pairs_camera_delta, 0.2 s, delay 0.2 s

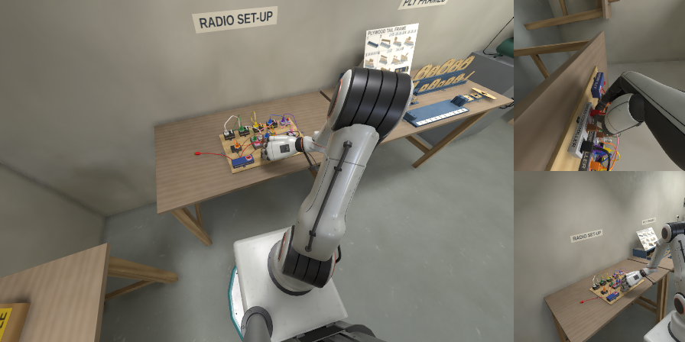R 51 -97 891, -36 -13 92, -91 24 -32, 0, tips 19 54 175, 22 86 179, 9 64 89, -15 61 79, -32 59 72. Base. Camera 714, 0 -58 -81

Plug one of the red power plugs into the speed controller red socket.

position x=+1 y=-3 z=-2 rotation rx=+0.2 ry=+0.0 rz=+0.0 thumb thumb_x=+3 thumb_y=+5 thumb_z=-2 index index_x=+2 index_y=-13 index_z=-4 middle middle_x=+0 middle_y=+0 middle_z=+0 ring ring_x=+0 ring_y=+0 ring_z=+0 little little_x=+1 little_y=-1 little_z=+0 | base forward=+0 left=+0 turn_left=+0.0
